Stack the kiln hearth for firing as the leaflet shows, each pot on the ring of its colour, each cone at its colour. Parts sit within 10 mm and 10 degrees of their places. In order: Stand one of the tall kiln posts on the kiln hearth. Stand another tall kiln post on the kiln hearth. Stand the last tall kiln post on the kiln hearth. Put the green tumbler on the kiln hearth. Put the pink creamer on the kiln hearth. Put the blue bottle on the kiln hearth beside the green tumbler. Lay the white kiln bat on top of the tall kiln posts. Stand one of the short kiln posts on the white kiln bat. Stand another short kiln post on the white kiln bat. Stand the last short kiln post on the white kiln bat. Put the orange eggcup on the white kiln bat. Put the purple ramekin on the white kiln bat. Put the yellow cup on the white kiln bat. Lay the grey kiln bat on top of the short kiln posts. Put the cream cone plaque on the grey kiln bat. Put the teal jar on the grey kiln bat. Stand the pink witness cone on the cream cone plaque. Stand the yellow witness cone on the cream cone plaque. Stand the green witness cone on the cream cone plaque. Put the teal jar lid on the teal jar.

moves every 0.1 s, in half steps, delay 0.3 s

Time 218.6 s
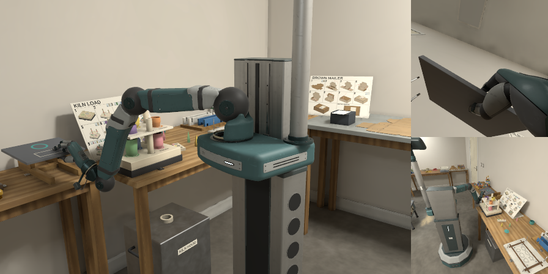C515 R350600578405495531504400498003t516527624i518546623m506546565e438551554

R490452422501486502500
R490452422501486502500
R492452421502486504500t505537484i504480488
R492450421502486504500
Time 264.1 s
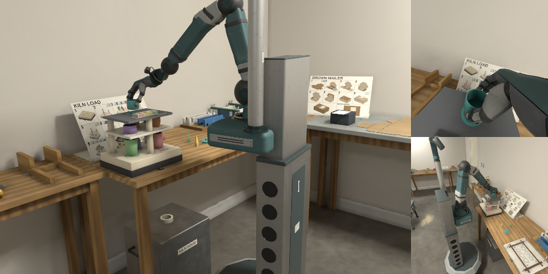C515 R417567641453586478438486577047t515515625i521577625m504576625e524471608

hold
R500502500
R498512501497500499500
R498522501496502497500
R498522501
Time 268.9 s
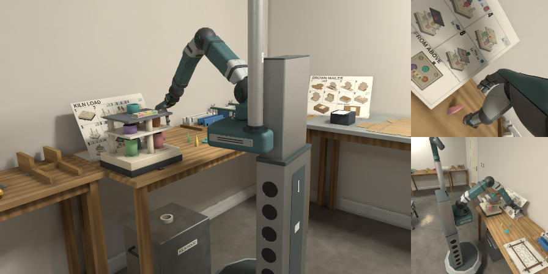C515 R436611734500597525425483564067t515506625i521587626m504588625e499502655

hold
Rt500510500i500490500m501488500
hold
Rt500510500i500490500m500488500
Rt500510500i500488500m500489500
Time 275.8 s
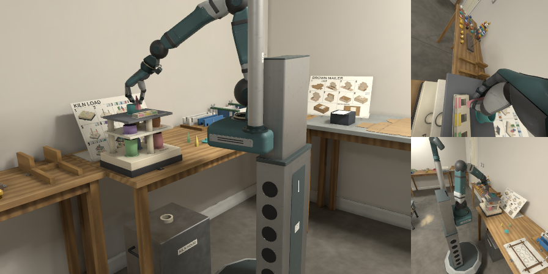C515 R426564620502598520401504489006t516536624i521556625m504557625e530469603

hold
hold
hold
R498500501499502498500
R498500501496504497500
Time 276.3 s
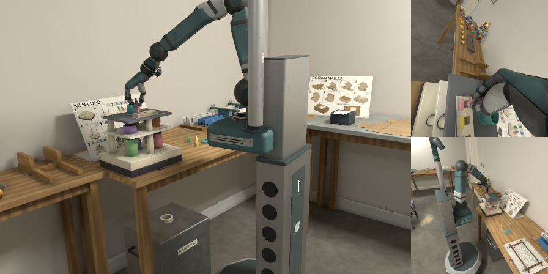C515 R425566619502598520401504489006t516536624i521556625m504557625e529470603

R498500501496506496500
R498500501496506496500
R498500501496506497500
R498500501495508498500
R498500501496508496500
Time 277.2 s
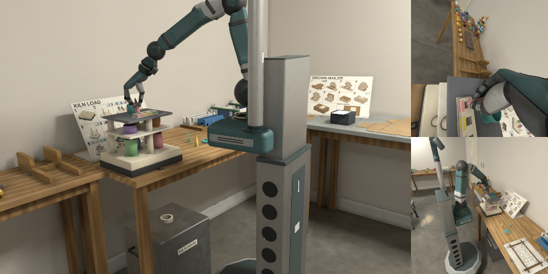C515 R425566619507599514400508497006t516536624i521556625m504557625e527470604

R498500501496506497500
hold
Rt499503499
hold
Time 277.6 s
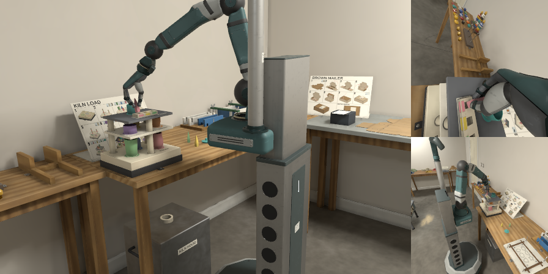C515 R424566619511599510401511501006t516536624i521556625m504557625e525470604

hold
hold
hold
hold
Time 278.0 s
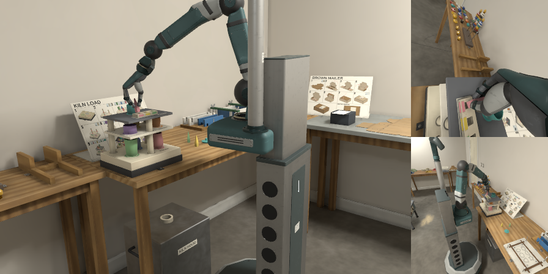C515 R424566619512599509401512502006t515536624i521556625m504557625e525470604

R503498501495510498500
R504498500490518498500
R503500501493512499500
R503504501
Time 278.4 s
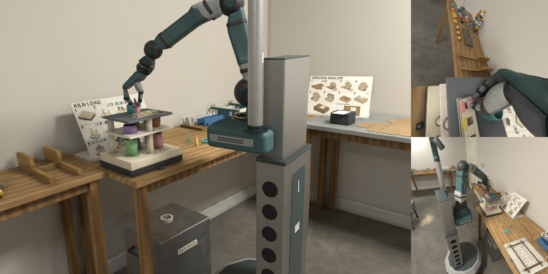C515 R424566619512599508401512503006t515536624i521556625m504557625e525470604

R500506500
R498508501
R497506504500502500500
R497504504
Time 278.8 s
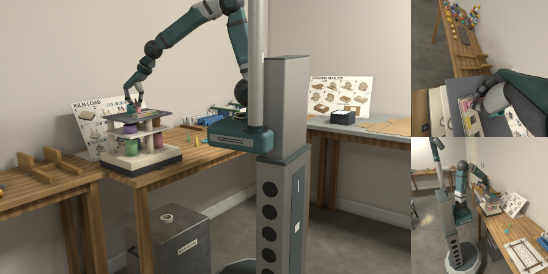C515 R425566619513599503401513510006t515536624i521556625m504557625e525470604

R497502504
hold
R500504500
R502506499
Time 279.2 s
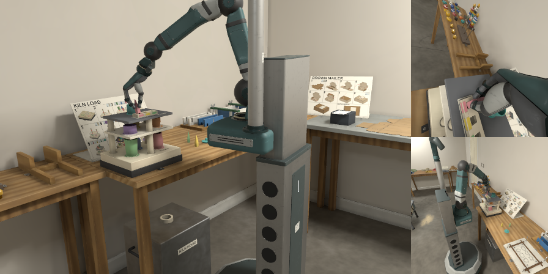C515 R424567619513599503401513511006t515535624i521555625m504557625e524471605

hold
hold
hold
R499498498
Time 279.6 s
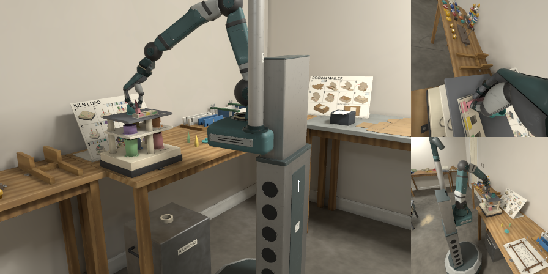C515 R425568619513599503401513511006t514535624i521555625m504557625e523471605

R499492498
R500490500
R500488500
R500492500
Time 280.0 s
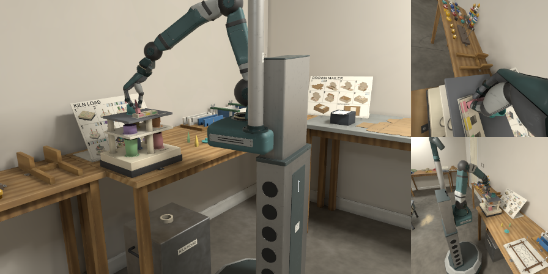C515 R424567619513599503401513511006t514535624i521555625m504557625e524471605

hold
Rt501504500
hold
hold
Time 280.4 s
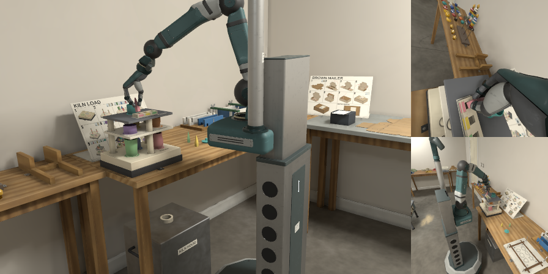C515 R424565619513599503401513511006t514535624i521555625m504557625e524470605

Rt501505499m500497500
hold
hold
hold
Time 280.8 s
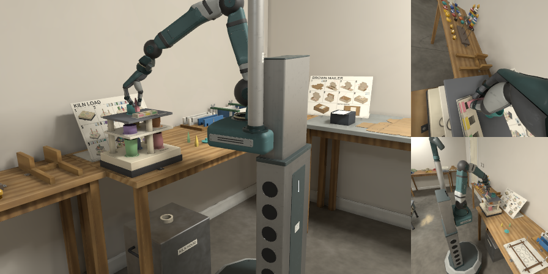C515 R424565619513599503401513511005t515536625i521555625m504557625e524470605

R503504501499502498500
R503508501496506497500
R502508499
R500506500
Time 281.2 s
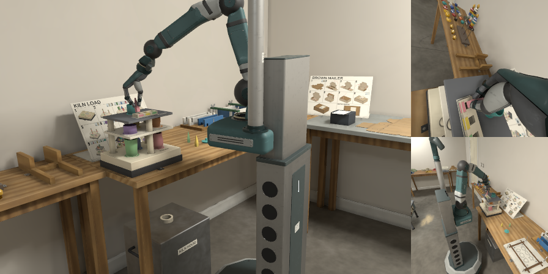C515 R424565619513599503401513511005t516536625i521555625m504557626e524470605

R499506503
R496504504
hold
R499502503t499504498m501497498
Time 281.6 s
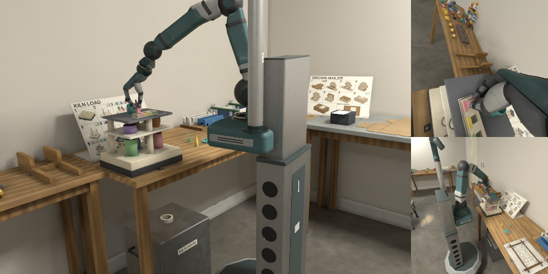C515 R425567619514599501402514513005t516536625i521555625m504557626e524471605

R501504502
R502504499
hold
R500500500
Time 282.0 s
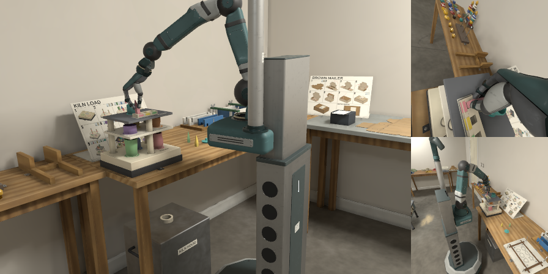C515 R424568620514599501402514513005t516536624i521555625m504557626e523471605

hold
hold
R506502499501500511500
R510504497504500521500
R513504498505500522500
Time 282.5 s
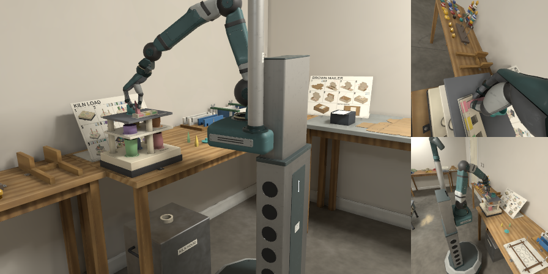C515 R424568620514599501402514513005t516536624i521555625m504557625e522471605

R511504499504500521500
hold
hold
hold
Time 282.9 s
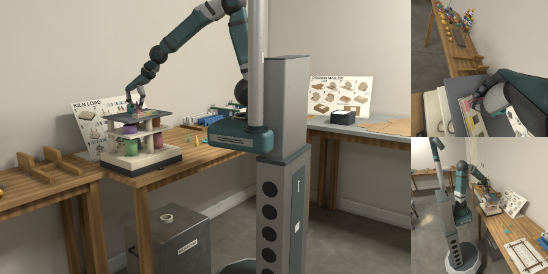C515 R426569620502600503401502513005t516536624i521555625m504557625e527470604

Rt499503499i500499500m500498499
Rt500501500i500499500m500499500
Rt500499500i500501500m500501500
Rt500497500i500504500m500503500
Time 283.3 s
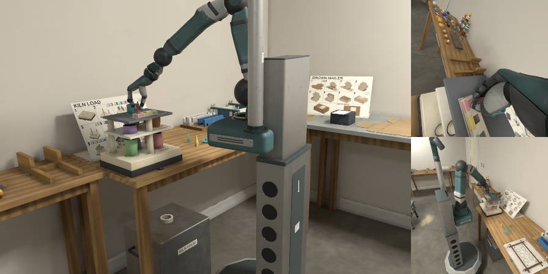C515 R426569619498600504401497513005t516536624i521555625m504557625e529470604

Rt500495500i500506500m500505500
Rt500491500i500512500m500510500
Rt500494500i500509500m500508500
Rm500504500
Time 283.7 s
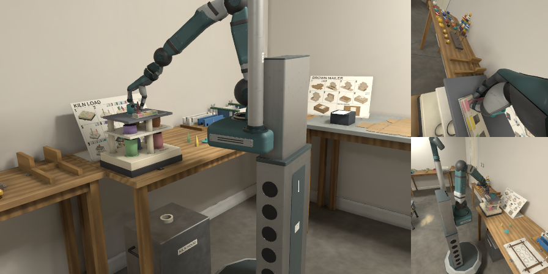C515 R426569619498600504401497513008t516534624i521556625m504558626e529470604

Ri500501500
hold
hold
hold
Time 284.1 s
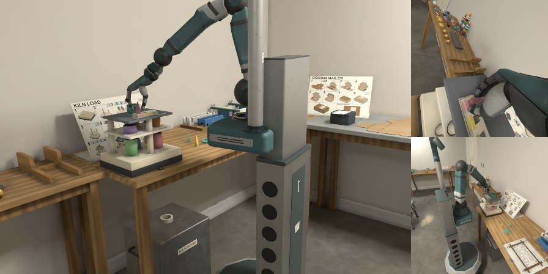C515 R426569619498600504401497513025t516527624i521567625m504567626e529470604

R500464500t500498500i500502500m500502500
R500432500
R502428499
R500444500
R498470501
hold
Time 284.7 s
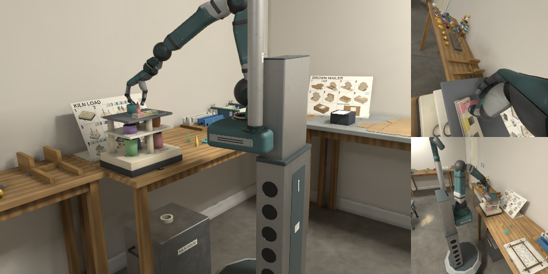C515 R426562619498600504401497513027t515526624i521568625m504568626e533469603

hold
hold
B498500497
B491500489
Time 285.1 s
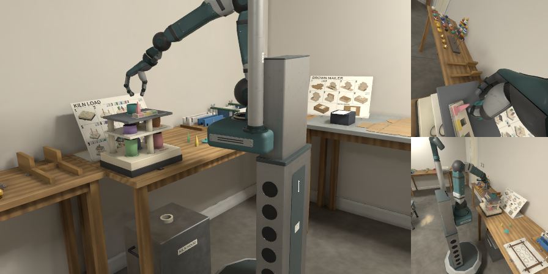C515 R426554619498600504401497513029t515525624i521568625m504569626e537469602

B481500476
B471501463
R504498500 B463502450
B456502442
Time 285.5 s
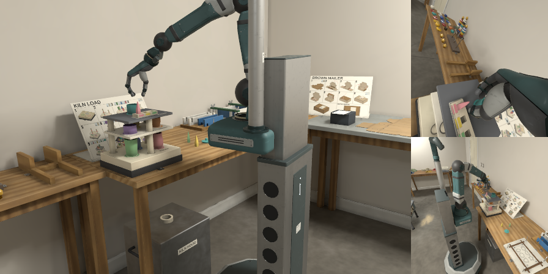C515 R428555621498600504401497515029t515525624i521569625m504569626e538469602

B449503436
R502498499501502502500 B445504430
B442504426
R500500500500500500500 B440504426
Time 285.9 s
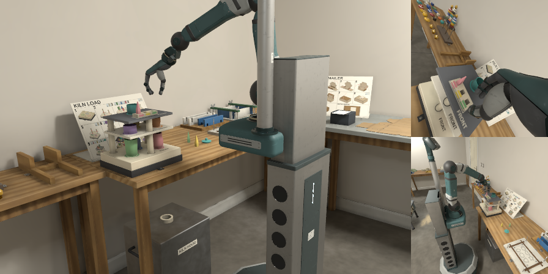C515 R448555629499600504405497530029t515525624i521569625m504569626e551469594

B440504425
B443504427
B446504432
B451503440
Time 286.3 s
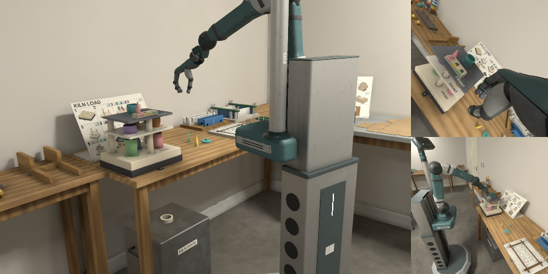C515 R478554635499600505414497552029t515525624i521569625m504569626e571469578

B458503448
B466502457
B475502470
B484501482
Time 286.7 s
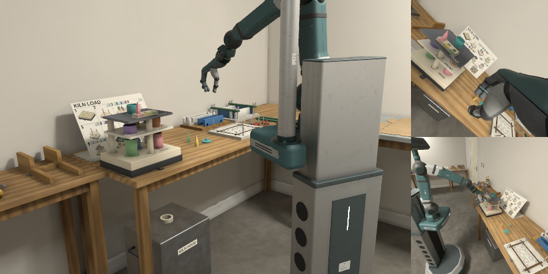C515 R506554634500600505427497568029t515525624i521569625m504569626e586469559

R498500501
R498500501
hold
hold
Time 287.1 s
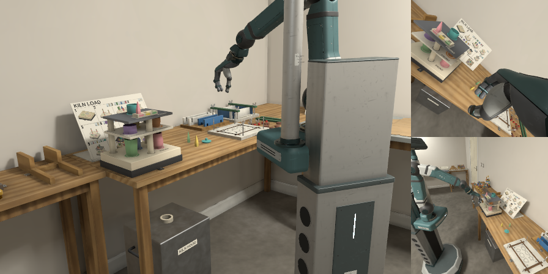C515 R517554631500600505433497574029t515525624i521569625m504569626e591469548

hold
R488522524504496498500 B500500500
R474544551506492495500
R465558565508492494500
